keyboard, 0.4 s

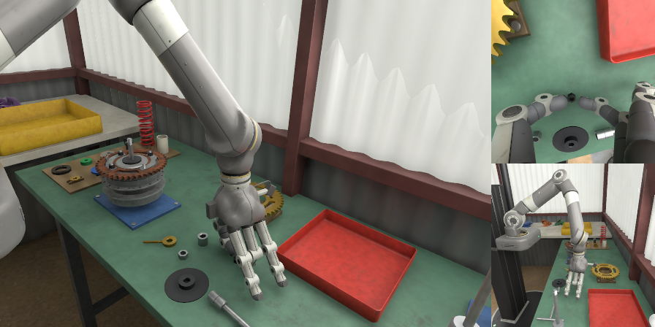R 5 490 541, 6 99 -8, 55 -10 -83, 18, tips 0 -22 158, 30 114 166, 0 19 160, -30 115 165. Base. Camera 1243, 2 44 90, 100 -5 0

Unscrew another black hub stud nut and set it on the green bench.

> a11 r64 w8 q6 j1 index 0 3 -3 ring 0 2 -1
